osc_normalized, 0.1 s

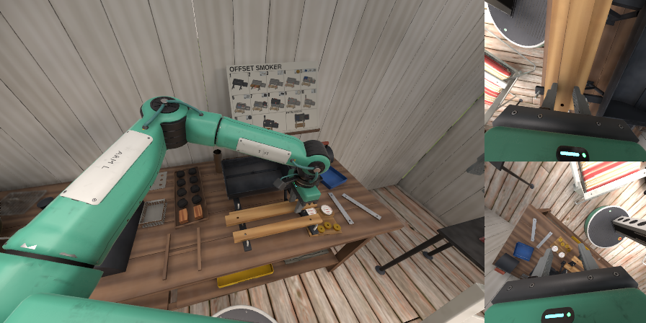R 406 -453 436, 0 -1 -100, -94 35 0, 52. L 477 -142 198, -1 1 -100, 95 32 -1, 31. Base. Head 6 41. Camera 139 5 674, 75 8 -66, 10 -99 0

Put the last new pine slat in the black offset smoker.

[0.000, 0.000, 0.000, 0.000, 0.000, 0.000, 0.05, 0.004, -0.014, 0.001, 0.000, 0.000, 0.000, 1.00, 0.000, 0.000, 0.000, 0.000, 0.000]
